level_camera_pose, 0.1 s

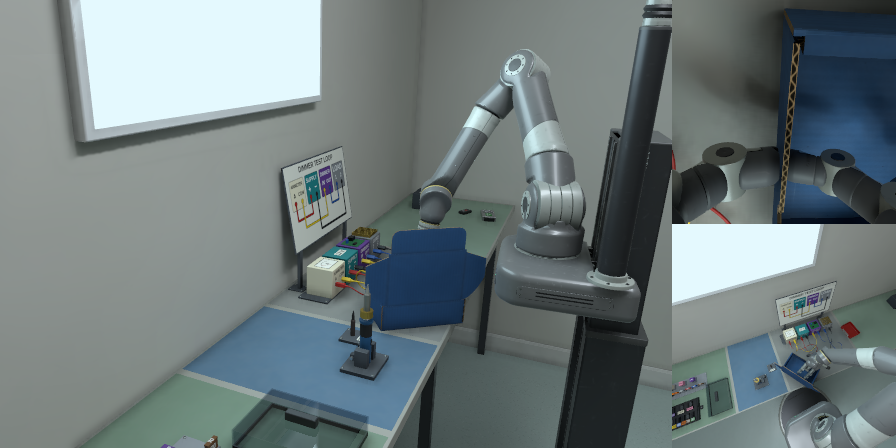R 238 663 1478, -18 98 -10, 24 -5 -97, 0, tips 0 -13 157, 30 100 174, 0 7 159, -30 95 176. Base. Camera 1506, 1 30 95, 100 -2 0
R559666619482598490524495403000t500500500i500500500m500500500r500500500 B500500500

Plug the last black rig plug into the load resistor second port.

R562666621481598493508495400000t500521485m500467473
